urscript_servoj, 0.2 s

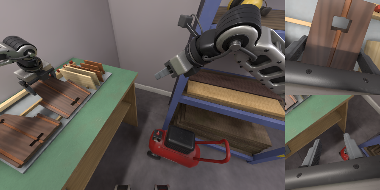R joints 65 43 -50 128 -112 84 29, 426 -75 231, 45 45 -77, 71 -71 0, 49. L joints 97 64 -109 83 -107 78 93, 498 486 101, 12 35 -93, 94 -33 0, 104. Torso joints 468. Base. Head 0 49. Camera 118 0 458, 66 0 -75, 0 -100 0
servoj([1.1283, 0.7534, -0.8726, 2.2423, -1.9578, 1.4630, 0.5080]) # right
rq_move(140) # right
servoj([1.6977, 1.1135, -1.9068, 1.4442, -1.8746, 1.3639, 1.6231]) # left
rq_move(14) # left
set_torso([0.468])
set_base([0.000, 0.000, 0.0000])
set_head([-0.0003, 0.8511])

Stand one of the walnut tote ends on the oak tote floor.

servoj([1.1277, 0.7550, -0.8718, 2.2442, -1.9580, 1.4627, 0.5090]) # right
servoj([1.7591, 1.1213, -1.9182, 1.6110, -2.0228, 1.4781, 1.7717]) # left
rq_move(38) # left
